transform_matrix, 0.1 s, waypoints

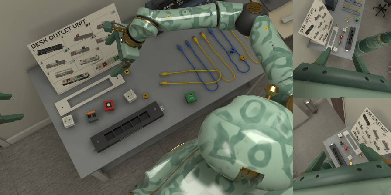R 503 31 497, 19 55 -82, 94 -33 -1, 110. L 497 377 522, 5 -57 -82, -100 -9 -1, 69. Base. Camera 34 164 1430, 29 -16 -94, -50 -86 -1
right matrix: 0.278 0.942 0.187 0.503 0.768 -0.335 0.546 0.031 0.578 -0.008 -0.816 0.497; gripper: 0.110
left matrix: 0.066 -0.996 0.055 0.497 -0.815 -0.085 -0.573 0.377 0.576 -0.007 -0.818 0.522; gripper: 0.069
base: 0.000 0.000 0.000

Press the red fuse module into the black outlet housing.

right matrix: 0.288 0.940 0.185 0.503 0.762 -0.342 0.550 0.031 0.580 -0.017 -0.814 0.457
left matrix: 0.073 -0.996 0.050 0.496 -0.812 -0.088 -0.576 0.377 0.579 0.001 -0.816 0.483
